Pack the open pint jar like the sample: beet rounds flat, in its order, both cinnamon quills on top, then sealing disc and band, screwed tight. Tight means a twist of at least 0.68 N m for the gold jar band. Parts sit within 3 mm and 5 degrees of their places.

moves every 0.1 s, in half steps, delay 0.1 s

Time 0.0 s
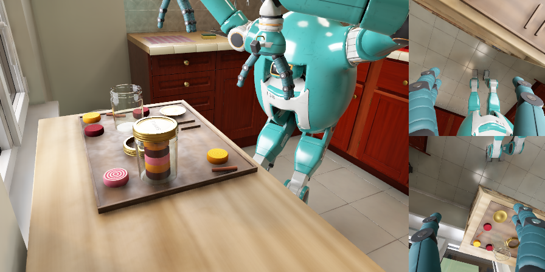C527 R475530513501600500577500436126t500425646i512574647m488574647e485486585 L541561442501600500423500564126t500575645i512426647m488426647e609515416

hold
B501501500
B504504499
B507508499
B511513498
B515517498
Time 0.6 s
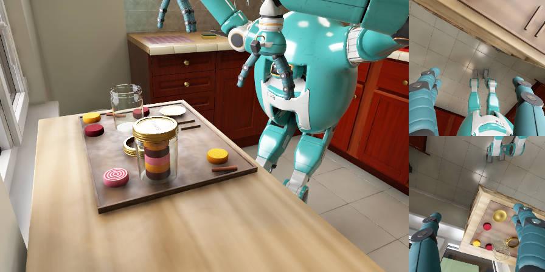C527 R475530511501600500577499436126t500425646i512574647m488574647e486486583 L541561440501600500423501564126t500575645i512426647m488426647e609515414

B518520497
B521523496
B524526496
B526529496
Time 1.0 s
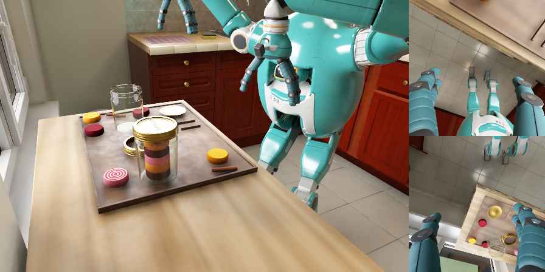C527 R477530501501600500576499436126t500425646i512574647m488574647e488486573 L541561429501600500424501565126t500575645i512426647m488426647e610515402

B528531495
B530534494
B532535494
B533536495
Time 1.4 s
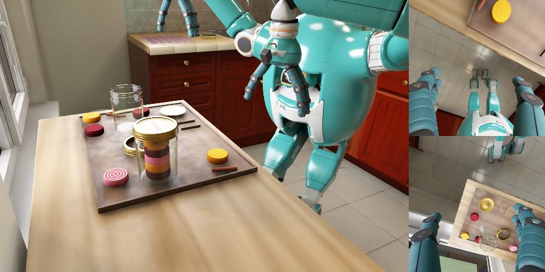C527 R479530484501600500575499434126t500425646i512574647m488574647e491486556 L542561412501600500425501566126t500575645i512426647m488426647e610515384

B534537495
B534538494
B534538494
B533536494
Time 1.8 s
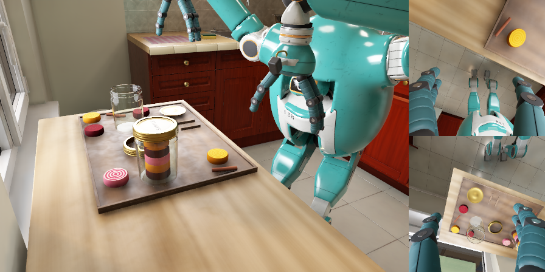C527 R480530464501600500574499433126t500425646i512574647m488574647e494486536 L543561391501600500426500567126t500575645i512426647m488426647e610515362

B532535494
B531534495
B529533495
B527530495
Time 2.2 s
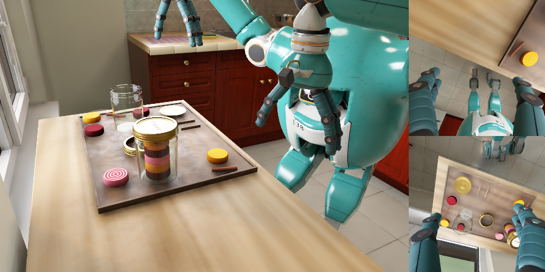C527 R482530445501600500573499432126t500425646i512574647m488574647e497486517 L543561371501600500427500569126t500575645i512426647m488426647e610515341

B525527496
B522524497
B519521497
B516518497
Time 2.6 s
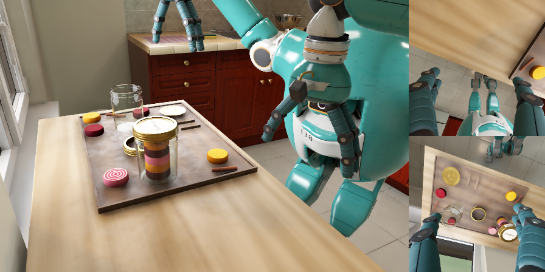C527 R483530430501600500572500431126t500425646i512574647m488574647e498486502 L543561355501600500428500569126t500575645i512426647m488426647e610515324

B512514497
B509510498
B505505499
hold
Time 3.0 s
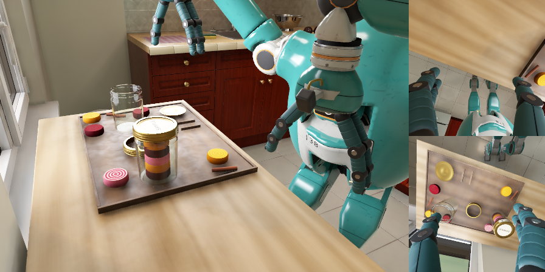C527 R483530422501600500572500430126t500425646i512574647m488574647e499486494 L543561347501600500429500570126t500575645i512426647m488426647e609515315

hold
hold
hold
hold
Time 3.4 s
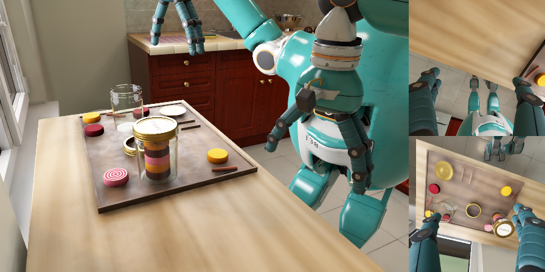C527 R483530422501600500572499430126t500425646i512574647m488574647e499486494 L543561347501600500429500570126t500575645i512426647m488426647e609515315

R497502517500496500500t500506500i500494500m500494500
R493502540500494500500t500512500i500488500m500488500
R487504561500490500500
R484506576500486500500t500510499i500490499m500490499
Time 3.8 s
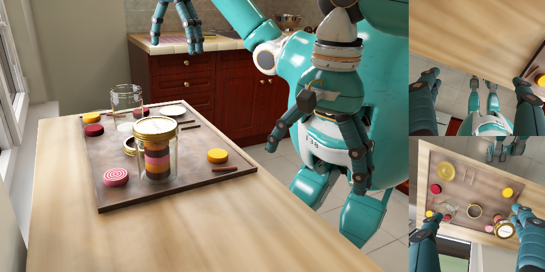C527 R483530426501600500573499432120t500431646i512568647m488568647e498489497 L543561346501600500429500570126t500575645i512426647m488426647e609515315

R479512587500484500500t500507500i500489500m500489500
R478516589502484500500t500506500i500489500m500489500
R483514562502490500500t500505500i500488500m500488500
R491506528502496500500t500506500i500489500m500489500
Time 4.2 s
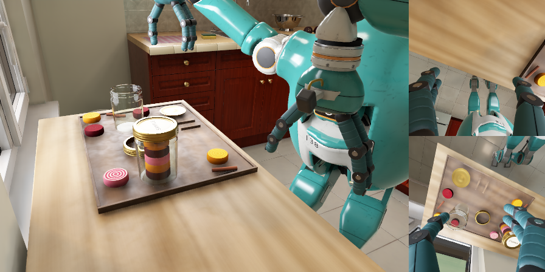C527 R478533444501600499581499441096t500441646i512554647m488554647e491505511 L543561346501600500429500570126t500575645i512426647m488426647e609515315

R496502513t500507500i500489500m500489500
R496502511502498502500t500508500i500495500m500495500
R495504515t500509500i500495500m500495500e501506508
R495504515500498500500t500509500e504504511
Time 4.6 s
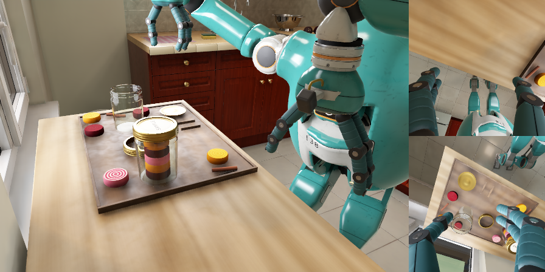C527 R477534449500600500582500443076t500449646i512543647m488543647e489510514 L543561346501600500429500570126t500575645i512426647m488426647e609515315

R496502513500498500500t500499500i500497500m500497500e504504511
R496504511500496500500t500508499i500490499m500490499e504502509
R494504511t500504500i500499500m500499500e506500511
R494502513500498500500t500509499i500495499m500495499e508498511
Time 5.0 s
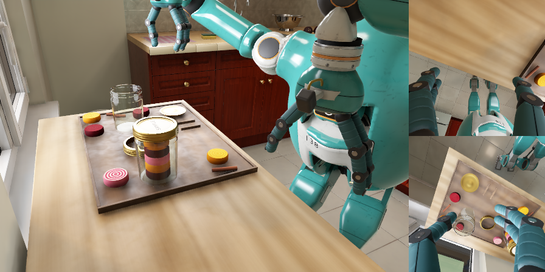C527 R475535452500600500583500445067t500454646i512539647m488539647e490511516 L543561346501600500429500570126t500575645i512426647m488426647e609515315

R497504515t500501500i500504500m500504500e508500513
R496506513500498500500t500499500
R496506513500496500500
R496504513
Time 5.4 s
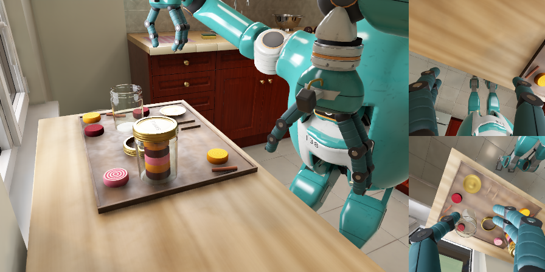C527 R474535454500600500584500446060t500460645i512538646m488538646e492511519 L543561346501600500429500570126t500575645i512426647m488426647e609515315

R489510526502496500500
R473526554500488500500
R461542574500484500500
R455552573500482502500
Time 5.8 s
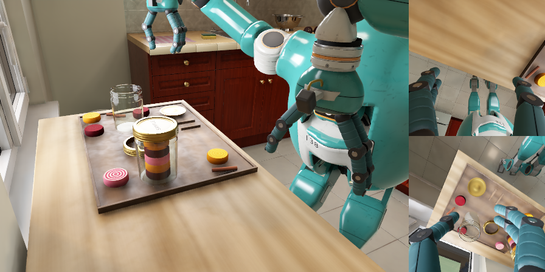C527 R471539461501600500587499451063t500459645i512539646m488539646e501505525 L543561346501600500429500570126t500575645i512426647m488426647e609515315

R450564558500482502500
R448576538500482502500
R450582515500482502500
R454586492500482502500
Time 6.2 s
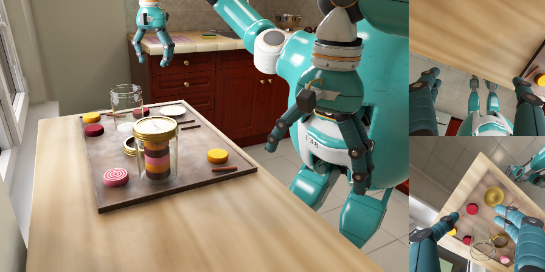C527 R460553474500600500593500463063t500459645i512539646m488539646e509504530 L543561346501600500429500570126t500575645i512426647m488426647e609515315

R463584474500484502500
R475576462500488500500
R486562460500492500500
R492548467
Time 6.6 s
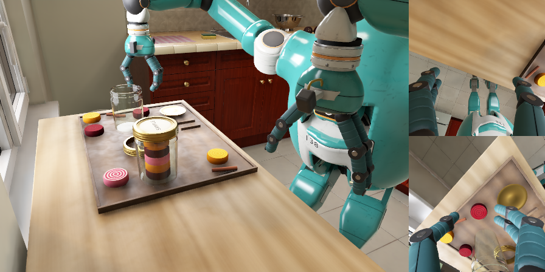C527 R452571469501600500597499474063t500459645i512539646m488539646e501508526 L543561346501600500429500570126t500575645i512426647m488426647e609515315

R496536478
R500524490
R501512496
R500506498
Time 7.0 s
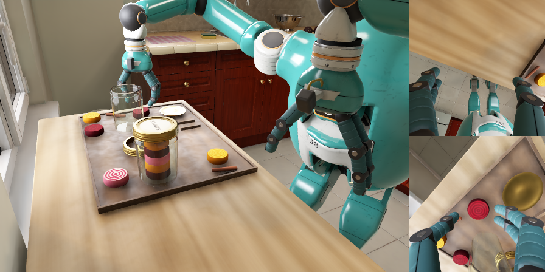C527 R451579464500600500597500475063t500459645i512539646m488539646e496510523 L543561346501600500429500570126t500575645i512426647m488426647e609515315

hold
hold
R500498500t500502500i500499500m500499500
Rt500505500i500496500m500496500
Rt500501500i500499500m500499500
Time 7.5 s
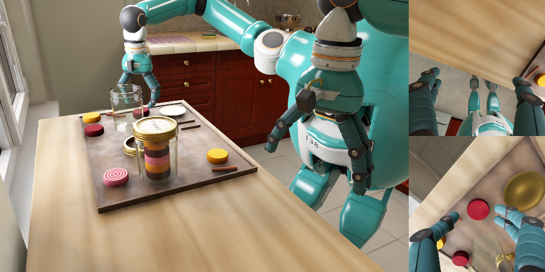C527 R451580464500600500597500475063t500459645i512539646m488539646e496511523 L543561346501600500429500570126t500575645i512426647m488426647e609515315

Rt500501500
Rt500499500
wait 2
R502510498500506500500
R503522495500514500500
R504528497500514500500
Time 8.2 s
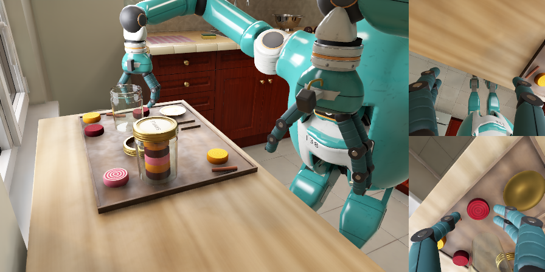C527 R451581464500600500596500474059t500461645i512538646m488538646e496511523 L543561346501600500429500570126t500575645i512426647m488426647e609515315

R502528500500508500500t500504500i500496500m500496500
R500522500500504500500i500497500m500497500
R500514500t500512498i500491499m500491499
R500506500t500503500i500498500m500498500
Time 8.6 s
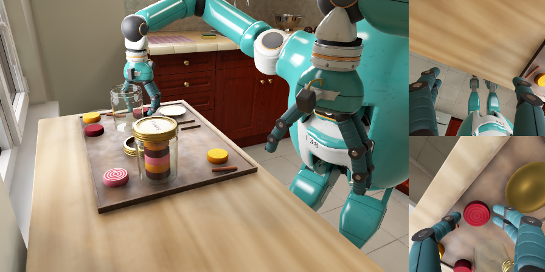C527 R452586463500600500594500467055t500463646i512536646m488536646e495511522 L543561346501600500429500570126t500575645i512426647m488426647e609515315

R500502500t500510498i500492499m500492499
Rt500502501i500497501m500497501
Rt500504501i500496501m500496501
Rt500503500i500498500m500498500
Rt500513496i500490498m500490498
Rt500522492i500483495m500483495
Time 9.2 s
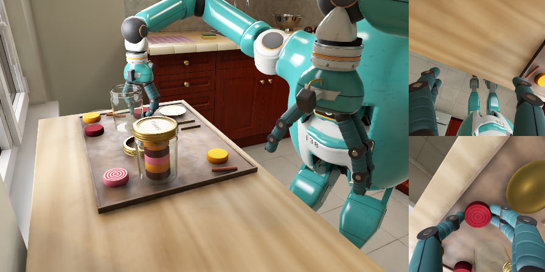C527 R452587463500600500594500467042t500471646i512530647m488530647e495511522 L543561346501600500429500570126t500575645i512426647m488426647e609515315

hold
Rt500521493i500483496m500483496
Rt500519494i500484496m500484496
Rt500518494i500485496m500485496
R500498500t500517495i500486497m500486497
R500482500
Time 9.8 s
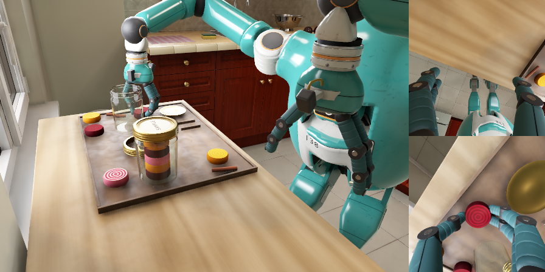C527 R452587463500600500594500467038t500473644i512528646m488528646e495511522 L543561346501600500429500570126t500575645i512426647m488426647e609515315

R500464500t500516495i500487497m500487497
R500442498
R499426496500500498500t500515496
R500414488499500496500i500488497m500488497
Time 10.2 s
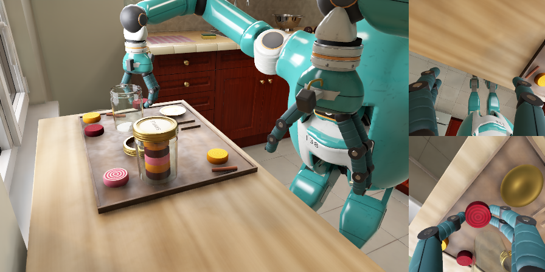C527 R452577463500600500594500467038t500473645i512528646m488528646e496510523 L543561346501600500429500570126t500575645i512426647m488426647e609515315

R498410480499500496500
R496412468
R494420454499500496500t500514496
R491432439i500489498m500489498
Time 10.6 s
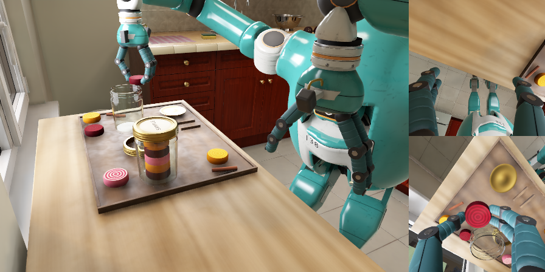C527 R451558457502600499594497467038t500473645i512528646m488528646e492512520 L543561346501600500429500570126t500575645i512426647m488426647e609515315

R491448426499500496500
R489474421e440536417
R491498426500500498500
R495518450t500513496m500489497
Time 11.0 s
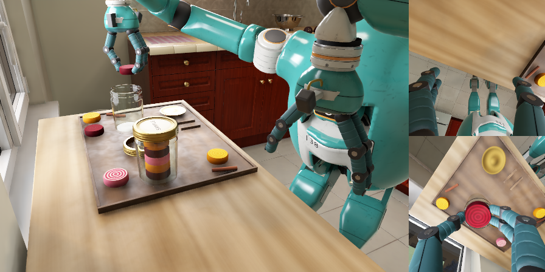C527 R449549442505600498594495467038t500473645i512529647m488529647e479521505 L543561346501600500429501570126t500575645i512426647m488426647e609515315

R497532474i500489497
R498530490m500490497
R499518496
R500508500
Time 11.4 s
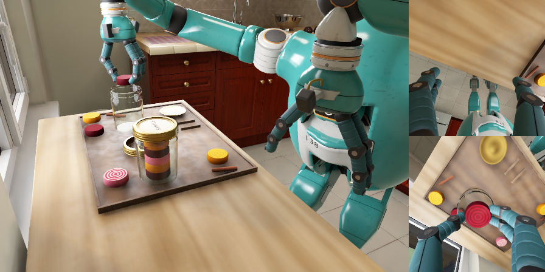C527 R449554436505600498594494467038t500473645i512529646m488529646e476524499 L543561346501600500429500570126t500575645i512426647m488426647e609515315

hold
hold
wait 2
R496506501
R494512503
